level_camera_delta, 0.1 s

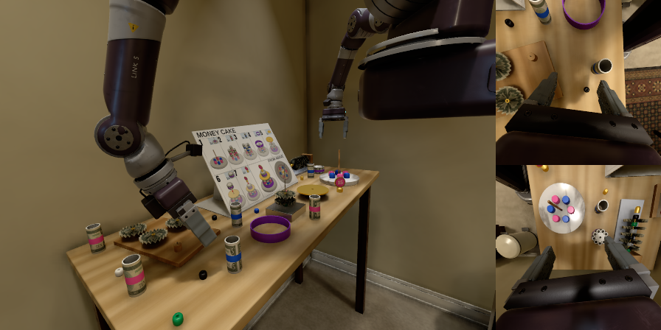R 386 110 1027, -13 97 -20, -85 -1 52, 94. L -114 210 405, 37 89 26, 57 0 -82, 76. Base. Camera 1097, -1 21 98, 100 7 0

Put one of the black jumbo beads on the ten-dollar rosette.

R500500500 L491506467499499501500 B500500500
